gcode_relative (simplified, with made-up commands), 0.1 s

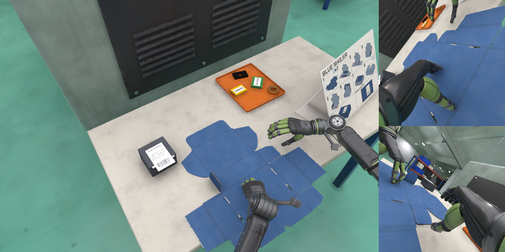R 632 -199 63, 37 60 -71, 36 61 70, 75, tips 15 2 124, 21 92 126, 4 92 125, -12 92 122, -27 93 108. L 494 26 15, 1 -3 -100, -85 52 -2, 96, tips 15 12 123, 21 -104 125, 4 -106 124, -13 -107 122, -28 -105 102. Base. Camera 223 414 989, 56 -29 -77, -52 -85 -6

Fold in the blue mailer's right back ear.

T1 G91 G1 X1.2 Y0.2 Z-0.9
T2 M100 (thumb) 1.0 0.6 0.2
